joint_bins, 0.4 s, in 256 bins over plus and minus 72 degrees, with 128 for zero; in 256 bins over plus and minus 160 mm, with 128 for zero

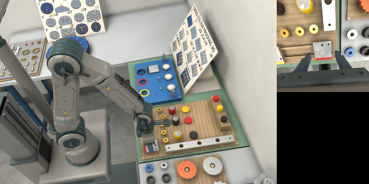R joints -8 12 -12 142 5 26 -8, 365 -19 51, 0 0 -100, -1 -100 0, 66. Torso joints 462. Base. Camera 400 -576 1037, -4 66 -75, 99 -10 -14

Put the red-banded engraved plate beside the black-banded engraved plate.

131 136 131 129 132 119 123 154 128 128 128 128
